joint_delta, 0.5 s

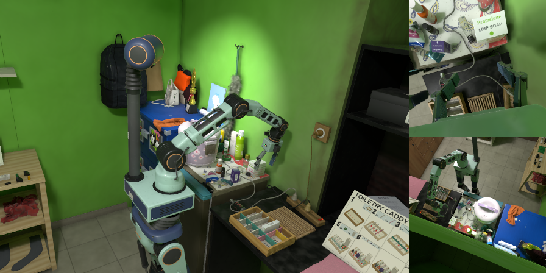R joints 9 50 11 68 4 62 -93, 654 32 135, 1 22 -98, 100 -1 1, 106. Torso joints 442. Base. Camera -542 -1033 920, 54 75 -38, 83 -55 8

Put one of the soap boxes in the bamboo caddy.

R527659607257619605466500 B500500500
